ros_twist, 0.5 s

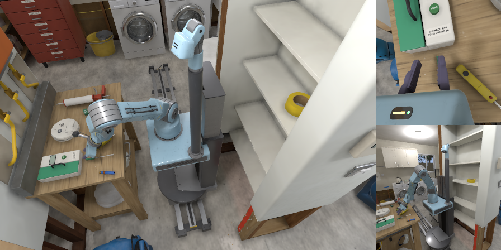R 517 59 80, 72 0 -70, -1 -100 0, 36. Camera 87 787 1074, -11 -61 -79, -98 22 -3

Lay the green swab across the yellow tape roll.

twist: {linear: {x: -0.008, y: -0.012, z: -0.072}, angular: {x: 0.00, y: 0.00, z: 0.00}}
gripper: {position: 0.036}
